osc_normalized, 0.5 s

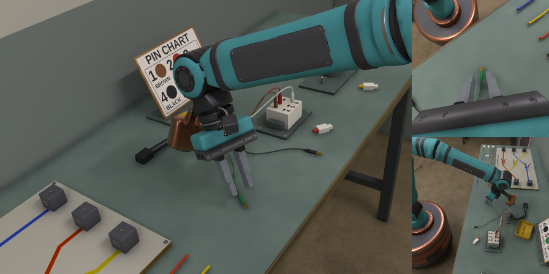R 669 -43 36, -38 18 -91, 42 91 0, 26. Camera 318 500 589, 50 -66 -56, -83 -55 -10

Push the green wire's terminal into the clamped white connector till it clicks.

[-0.002, -0.004, -0.121, 0.000, 0.000, 0.000, 0.53]
